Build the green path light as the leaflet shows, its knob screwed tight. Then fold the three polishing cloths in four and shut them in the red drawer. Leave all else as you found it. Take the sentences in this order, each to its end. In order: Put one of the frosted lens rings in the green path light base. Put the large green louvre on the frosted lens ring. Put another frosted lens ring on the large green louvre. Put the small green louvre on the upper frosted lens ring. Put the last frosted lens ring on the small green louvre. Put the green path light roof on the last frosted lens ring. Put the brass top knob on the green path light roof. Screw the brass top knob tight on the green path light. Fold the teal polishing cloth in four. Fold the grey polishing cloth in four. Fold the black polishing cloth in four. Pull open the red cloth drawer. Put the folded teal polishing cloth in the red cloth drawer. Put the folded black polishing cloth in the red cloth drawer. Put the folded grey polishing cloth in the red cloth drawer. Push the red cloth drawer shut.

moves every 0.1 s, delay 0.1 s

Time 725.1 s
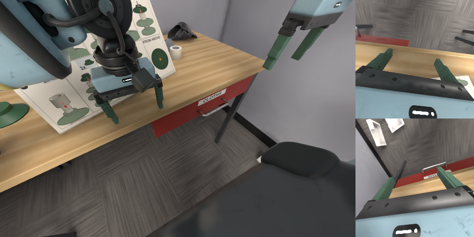C550 R568538327500600499411500455110e626499278 L472559302501600500411501455110e412516254 E473551

hold
E509496
E533484
E566469
E599453
E623442
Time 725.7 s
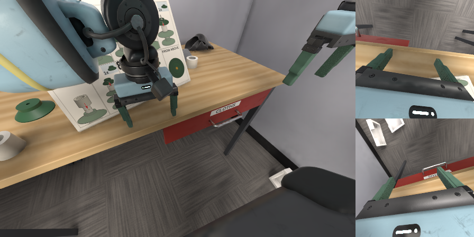C544 R589540307500600499403500477110e634502246 L489562305500600500403500477110e420518271 E486544

E633437
E627440
E606450
E573465
hold
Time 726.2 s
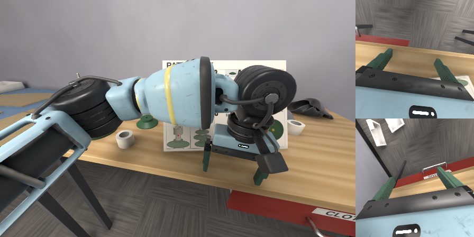C527 R618547234499600500408500539110e619509159 L537569292500600500408500539110e461525306 E522527

hold
hold
hold
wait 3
E509499
E532494
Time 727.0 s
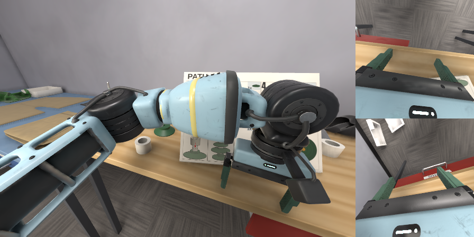C525 R619548227499600500410500544110e615510152 L541570289500600500410500544110e466526308 E526526

E565487
E596481
E616477
E620476
E605479
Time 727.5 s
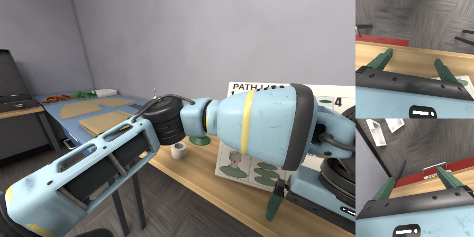C521 R609550177499600500436500577110e575512110 L564572265500600500436500577110e503528313 E550521

E575485
hold
hold
hold
hold
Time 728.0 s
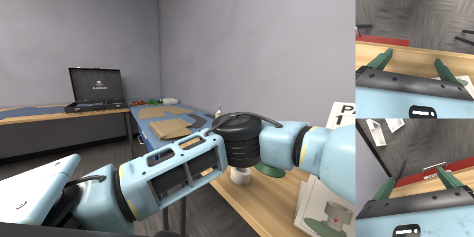C517 R588552143499600500464500593110e534514091 L574574242500600500464500593110e532530306 E569517

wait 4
R500501500 L500501500
Re500497499 Le499498500
hold
Re500494499 Le499496500
Re500493499 Le499495500
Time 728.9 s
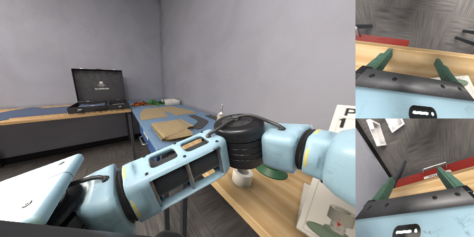C517 R589554143499600500465500594110e535514090 L574576242500600500465500594110e532531306 E569517

Re500491498 Le498493500
R500501500e500491498 Le498494500
Re500490498 Le498493500
Re500489498 Le498492499
Re500488498 Le498491499
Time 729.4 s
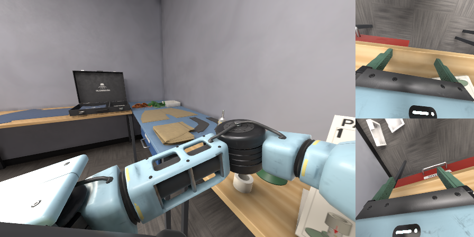C517 R591562144499600500465500594110e537516090 L577584243500600500465500594110e533535307 E569517

Re500487498 L500501500e497491499
R501501500e500486498 Le497491499
Re500485499 Le497490499
R500501500e500486499 Le498490499
Re500486499 Le498491498
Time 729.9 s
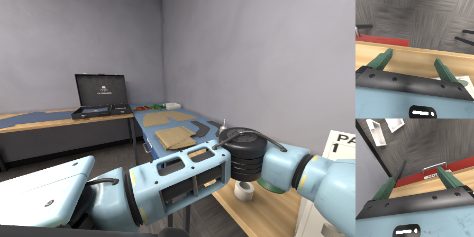C517 R594573145499600500465499594110e540519091 L580595244500600500465500594110e535540307 E569517

Re501486499 Le498491498
Re501485499 Le498490498
Re501485500 Le498490498
Re502486500 Le498491498
Re502485500 Le498491498
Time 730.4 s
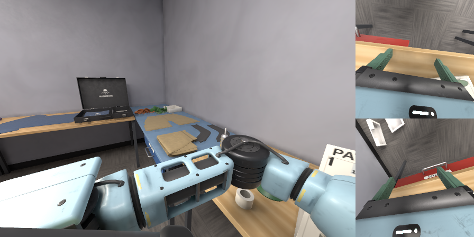C517 R597584146499600500465499594110e544522092 L583606245500600500465500594110e537546307 E569517

Re502484500 Le498489498
Re502483501 Le498490497
Re503483501 Le498490497
Re503482502 Le498489497
Re503482502 Le498490497
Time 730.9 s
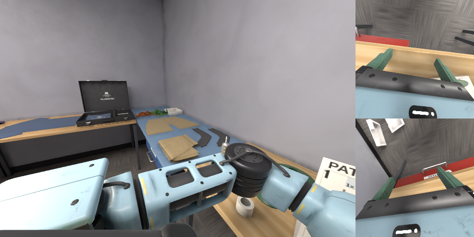C517 R600596147499600500465499594110e548524093 L586617246500600500465500594110e539552307 E569517

Re504482503 Le498490496
Re504482503 Le498489496
R501500500e504482503 L500500500e498489496
Re505482504 Le497490496
R500499500e505481504 L500499500e497490495
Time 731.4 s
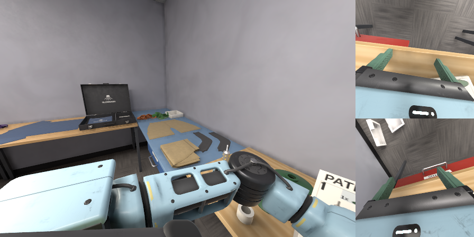C517 R603607149499600500465499594110e553526096 L589629247500600500465500594110e541558306 E569517

Re504483504 Le497491495
Re504487504 L500500500e498492496
Re503489503 Le498494496
R501498500e503490503 L501498500e498494497
Re502492503 Le498495498
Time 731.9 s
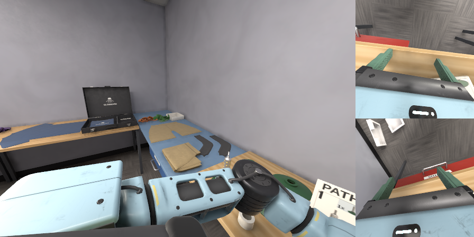C517 R606617150499600500465499594110e559528100 L592638248500600500465500594110e543563305 E569517

L500499500
Re501496501 Le499496499
hold
hold
hold
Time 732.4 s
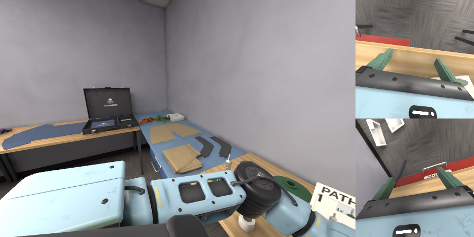C517 R608619150499600500465499594110e560529101 L593641249500600500465500594110e543565304 E569517

hold
hold
hold
E495502
E475509
E444521
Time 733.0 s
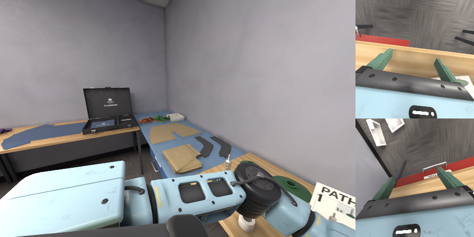C517 R608619151499600500464499593110e562528101 L593641250500600500464500593110e542564305 E568518

E410535
E384545
E370551
E371550
E388543
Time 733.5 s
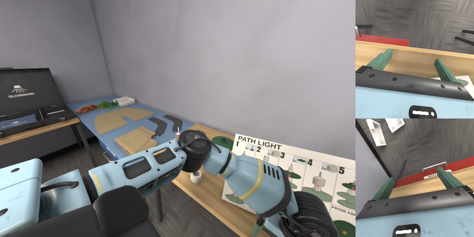C529 R630613219499600500421499562110e615523152 L566635296500600500421500562110e495559317 E538529

E419531
hold
hold
hold
hold
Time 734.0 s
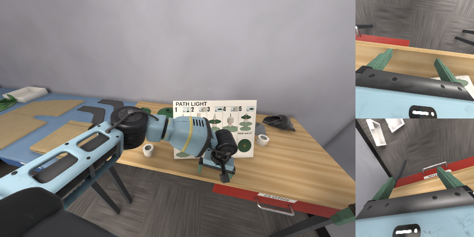C537 R623610266499600500405499531110e633520198 L537632316500600500405500531110e463555312 E518537

hold
hold
hold
L482491492
L464483484
L457479482
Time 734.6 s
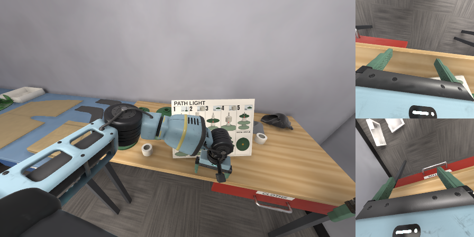C537 R623610266499600500405499531110e633520198 L529628313500600500405500531110e454552314 E517537

L458480481
L458479481
L458481483
L455487489
L453494494
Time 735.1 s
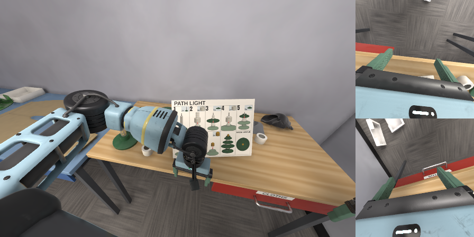C537 R623610266499600500405499531110e633520199 L506618304501600501405501531110e432545317 E517537

L452497497e454493495
L453498498e453493492
L453497498
L453498497
L453498497
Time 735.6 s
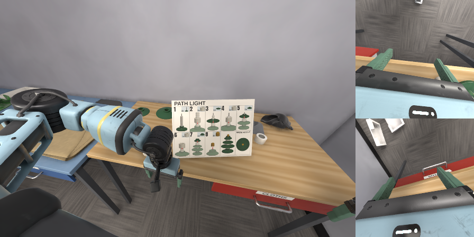C537 R623610267499600500405499531110e633520199 L480617303501600500405501530110e406543312 E517537

L453498498
L453498498
L454498498e454498470
L454497498
L454497498
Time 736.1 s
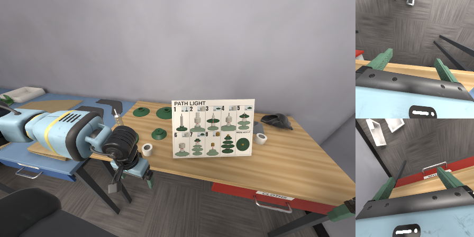C537 R623610267499600500405499531110e633520199 L455616303501600500405500531110e379543297 E517537

L453498498
L453498498499500500500
L454498497
L454498498
L454498499
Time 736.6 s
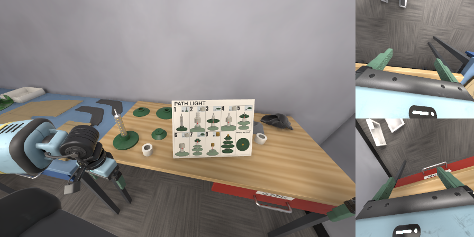C537 R623610267499600500405499531110e633520199 L429615301501600500405501531110e359547270 E517537

L453498498
L454498498e485510449
L457498498e491513456
L474499499e495508474
L491500500
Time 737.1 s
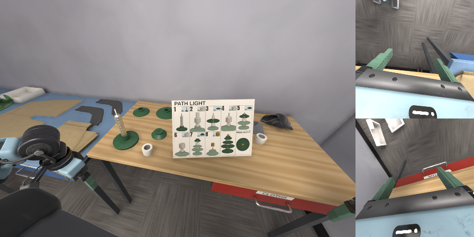C537 R623610267499600500405499531110e633520199 L406614301501600500405501530110e352552246 E517537

hold
hold
hold
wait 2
R502500501501500499500
R504499502502500499500
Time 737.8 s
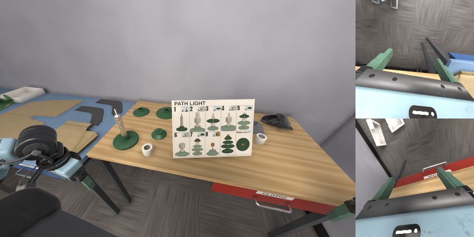C537 R623610267499600500405499531110e633520199 L406614301500600499405500530110e352552246 E517537

R507498504503500498500
R510497506505500497500
R513496507506500496500e500499493
R516495508507501495500e499497493
R518492510509501494500e499497492
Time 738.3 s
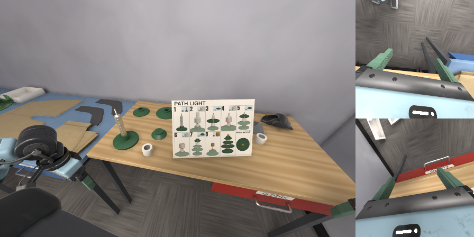C537 R629609270505600508405502531110e633520196 L406614301500600499405500530110e352552246 E517537

R520491511510500494500e500499489
R522490512511499494500e500500489
R524489513512499493500e500501488
R524485514513499492500e500502486
R525483514514499491500e499501486
